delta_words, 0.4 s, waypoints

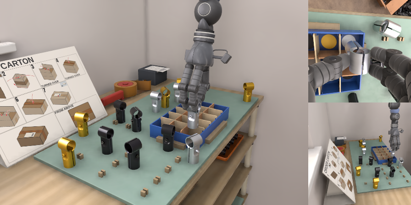R 117 318 776, -13 97 -20, -53 -24 -81, 28, tips 0 -25 176, 15 25 178, -15 25 178. Base. Camera 470, 0 38 93, 100 1 0

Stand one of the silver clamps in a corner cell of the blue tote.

R right 2 down 9 away 1 tipaway 0 close 15t500513495i500491497m500489497 B500500500
